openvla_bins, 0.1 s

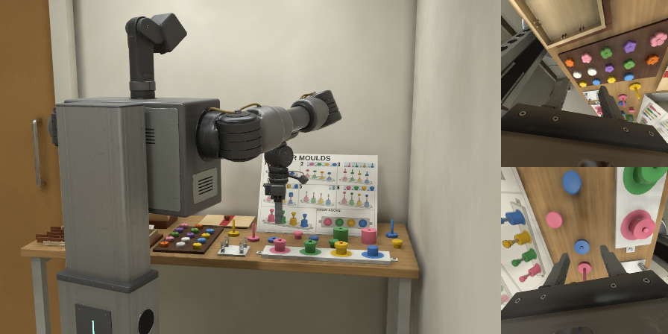R 94 168 1880, 1 99 17, -10 17 -98, 58. L -288 114 1877, 32 94 -14, 68 -12 72, 54. Base. Camera 574, -1 -99 -17

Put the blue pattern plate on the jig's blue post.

126 136 131 128 128 128 135 128 128 128 128 128 128 126 128 128 128
